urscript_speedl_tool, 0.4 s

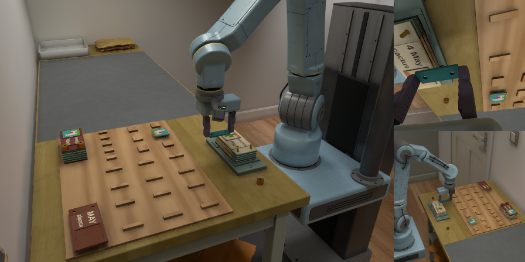R 27 382 749, -1 100 0, -92 -1 -40, 58. Camera 1247, 0 45 89, 100 1 0

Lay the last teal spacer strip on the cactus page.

speedl(in_tool([0.095, -0.097, 0.003, 0.01, 0.00, 0.02]), a=5)
rq_move(65)
